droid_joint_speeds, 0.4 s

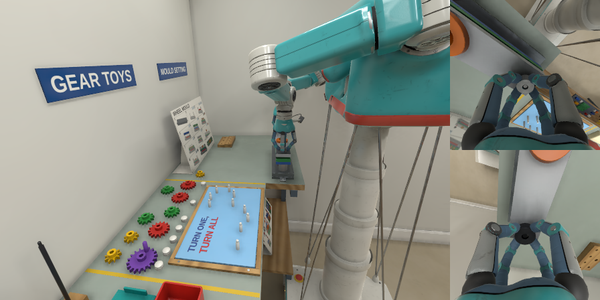R joints 10 64 -35 127 55 -87 81, 286 -343 131, 0 1 -100, 87 -50 -1, 25, tips 0 -19 122, 20 0 122, 0 19 123, -19 0 123. L joints 81 -1 -97 86 -103 69 -80, 274 -93 130, 0 -1 -100, -99 11 0, 20, tips 0 17 123, 16 0 123, 0 -16 122, -17 0 123. Torso joints 602. Base. Camera 286 777 477, 25 -89 -37, -97 -24 -7

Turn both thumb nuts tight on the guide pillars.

[-0.25, -0.35, 0.40, -0.01, -0.20, -0.34, 1.91, 0.91, 0.000, 0.000, 0.000, 0.003, 0.000, 0.004, -0.001, 0.002, 0.004, -0.004, 0.000, 0.004, 0.14, -0.01, -0.11, 0.00, 0.13, -0.14, -1.95, 0.96, 0.000, 0.000, 0.000, 0.000, 0.000, 0.000, 0.000, 0.000, 0.000, 0.000, 0.000, 0.000, 0.000, 0.000, 0.000, 0.000]
